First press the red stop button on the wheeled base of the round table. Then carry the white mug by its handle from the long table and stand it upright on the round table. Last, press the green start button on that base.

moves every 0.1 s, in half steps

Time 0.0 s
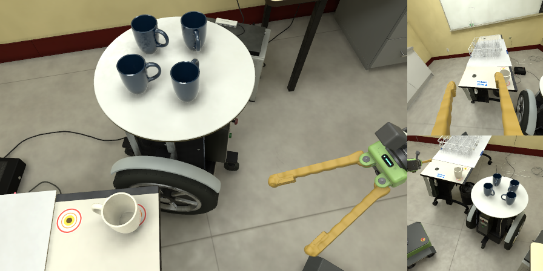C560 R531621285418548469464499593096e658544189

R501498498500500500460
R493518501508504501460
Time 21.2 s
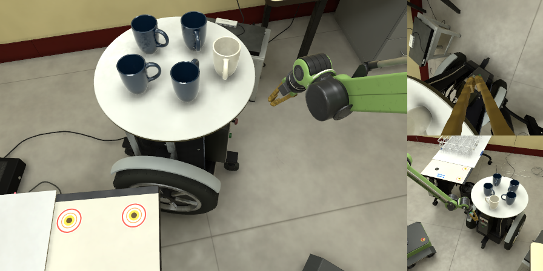C560 R561727415480593531547537420000e610569301

R491568505496528523500
R489566506495526522500
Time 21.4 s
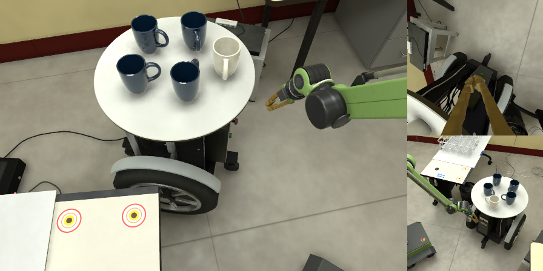C560 R559735415475591532534539415000e609574306

R486566507494526524500
R483566508493524525500
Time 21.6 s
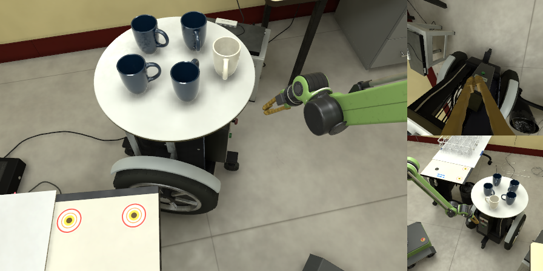C560 R557742416470590533522540411000e608580311

R483566508491524524500
R483564508489524524500
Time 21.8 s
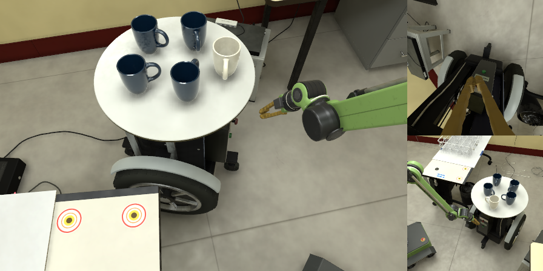C560 R555750417465588533510539408000e607586316

R483562508487524525500
R481564507487522525500
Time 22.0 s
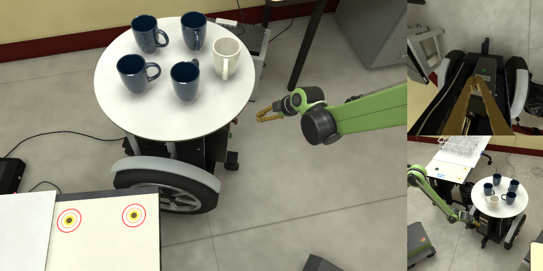C560 R553757418460586532498534406000e607592321

R481562507485520524500
R481560507483520523500
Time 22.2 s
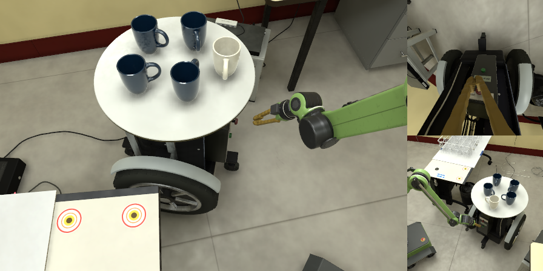C560 R551764419454583531487528405000e606600326

R482562505482520525500
R482562505480520524500
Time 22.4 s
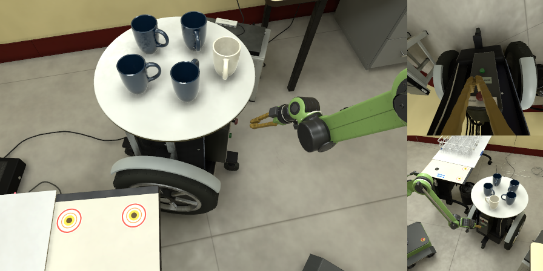C560 R549772420449581529477520405000e606607330

R484560506479518521500
R484558506477518521500
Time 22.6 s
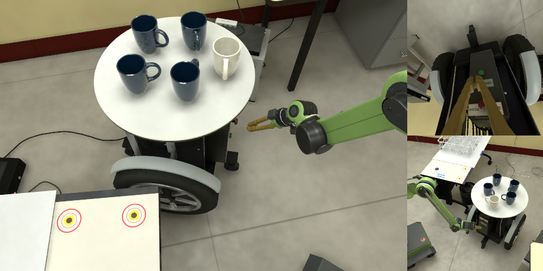C560 R547779420445579527469510405000e606615334

R487554505478516519500
R492532503488510512500
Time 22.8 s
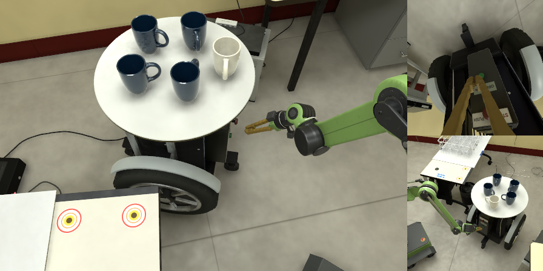C560 R546785421441577524463501407000e606623337

R497508501496502505500
hold
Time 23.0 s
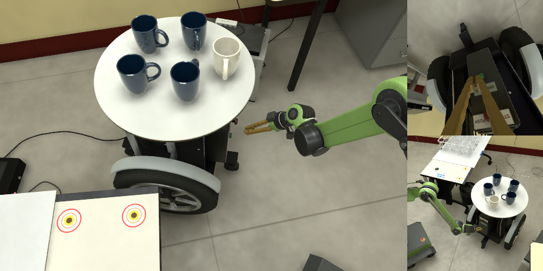C560 R545785421440577524463500407000e606624337

hold
R486522502
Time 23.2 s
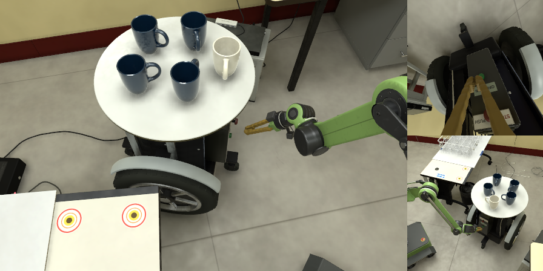C560 R545785421440577524463500407000e606625337

R470548504
R461554504
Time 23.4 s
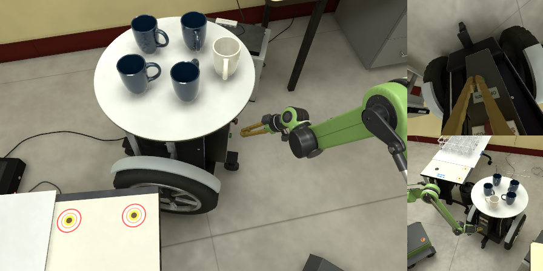C560 R541792422440577523464500407000e604630338

R463542505
R464528506
